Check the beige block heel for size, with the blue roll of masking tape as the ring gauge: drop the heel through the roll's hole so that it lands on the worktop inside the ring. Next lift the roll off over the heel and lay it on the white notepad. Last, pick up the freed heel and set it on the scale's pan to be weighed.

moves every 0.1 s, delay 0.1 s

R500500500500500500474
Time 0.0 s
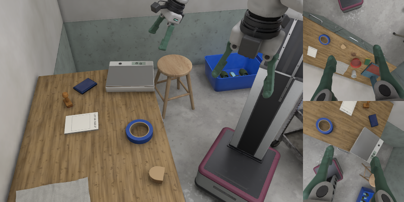C545 R506618449457590493469493595100e526519487 L549585347500600500581500441100e605549358

R500498493498497501500
R500495482494493502500
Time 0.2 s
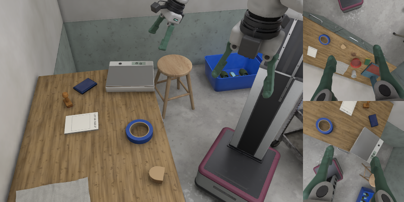C545 R506618449457590493469493595100e526519487 L549585347500600500581500441100e605549358

R500493473491490504500
R500493467489488505500
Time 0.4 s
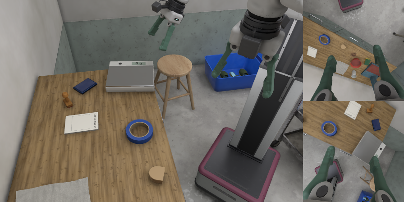C545 R505617444456588485463497593091e526520489 L549585347500600500581500441100e605549358

R499493464488487505500
R499493460488486505500
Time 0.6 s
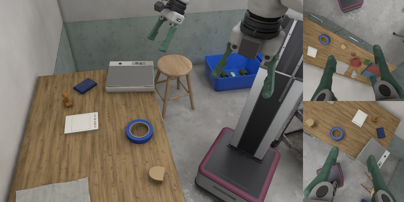C545 R505615437454585474454503589074e526528496 L549585347500600500581500441100e605549358

R499495456489486506500
R499497451490485506500
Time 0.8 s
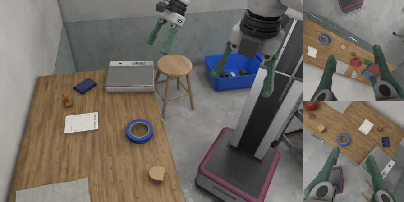C545 R505613428455580462445508583074e526537500 L549585347500600500581500441100e605549358

R500499447491485505500
R501500445493485505500
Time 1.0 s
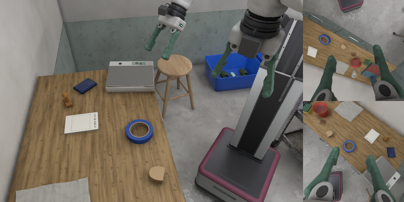C545 R504613417456576451435511575074e526554502 L549585347500600500581500441100e605549358

R501500445494486505500
R501500445495487505500
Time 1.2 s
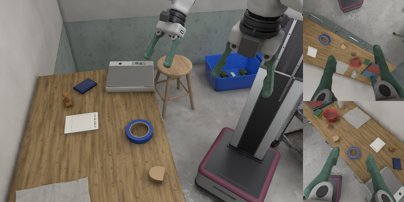C545 R504613405459572443427512567074e526572498 L549585347500600500581500441100e605549358

R501500445495487505500
R502500446496488505500
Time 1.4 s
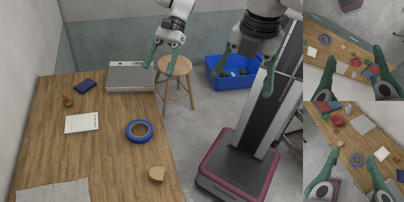C545 R504613392463568437420511559074e527585488 L549585347500600500581500441100e605549358

R502501447496488506500
R502502447496488506500
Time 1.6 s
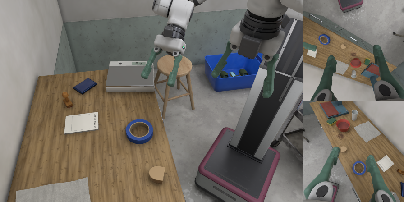C545 R504613380466565432415509551074e529594477 L549585347500600500581500441100e605549358

R502502447497488506500
R501501447497488506500
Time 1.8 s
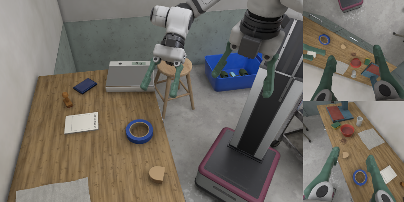C545 R504613368470562427410507543074e532600466 L549585347500600500581500441100e605549358

R501501452498490505500
R502501459499492505500
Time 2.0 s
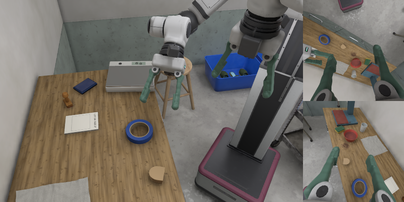C545 R505613357475559423406503534074e534602455 L549585347500600500581500441100e605549358

R501501473499494504500
R500501491
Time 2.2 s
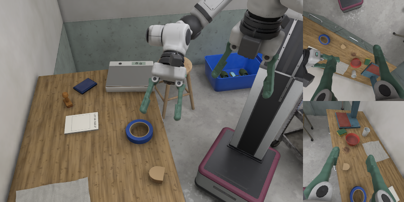C545 R505614348477558422404500528074e535602446 L549585347500600500581500441100e605549358

hold
hold
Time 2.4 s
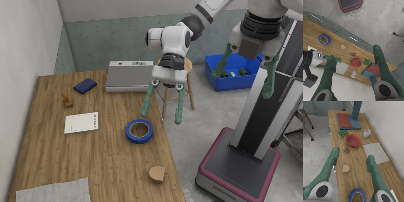C545 R505614347478558421404499527074e536602444 L549585347500600500581500441100e605549358

hold
R499500500
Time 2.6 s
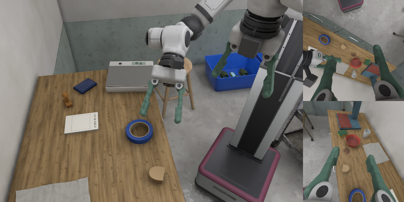C545 R505614347477557421404500527074e536602444 L549585347500600500581500441100e605549358

hold
R500503500e500503500 L501503499e500504500
